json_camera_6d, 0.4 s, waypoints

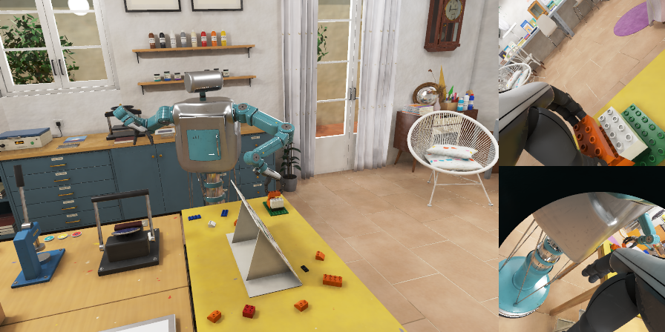R -664 -143 1940, 5 95 32, 99 0 -14, 96, tips 15 -12 123, 21 106 124, 4 106 125. L 130 134 1616, 5 94 33, -97 12 -20, 59, tips 15 -9 124, 21 -82 125, 4 -83 125. Base. Camera 756, -5 -94 -33
{"right": {"position": [-0.664, -0.143, 1.940], "rotation": [0.128, -0.324, 0.938, 0.991, -0.004, -0.137], "gripper": 0.096, "thumb": [0.015, -0.012, 0.123], "index": [0.021, 0.106, 0.124], "middle": [0.004, 0.106, 0.125]}, "left": {"position": [0.130, 0.134, 1.616], "rotation": [0.227, 0.312, -0.923, -0.972, 0.124, -0.198], "gripper": 0.059, "thumb": [0.015, -0.009, 0.124], "index": [0.021, -0.082, 0.125], "middle": [0.004, -0.083, 0.125]}, "base": [0.000, 0.000, 0.000]}

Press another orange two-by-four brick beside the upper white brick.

{"right": {"position": [-0.665, -0.143, 1.940], "rotation": [0.128, -0.324, 0.937, 0.991, -0.003, -0.136], "gripper": 0.096, "thumb": [0.015, -0.012, 0.123], "index": [0.021, 0.106, 0.124], "middle": [0.004, 0.106, 0.125]}, "left": {"position": [0.133, 0.137, 1.618], "rotation": [0.227, 0.310, -0.923, -0.973, 0.116, -0.200], "gripper": 0.044, "thumb": [0.016, -0.024, 0.123], "index": [0.021, -0.071, 0.124], "middle": [0.004, -0.079, 0.124]}, "base": [0.000, 0.000, 0.000]}
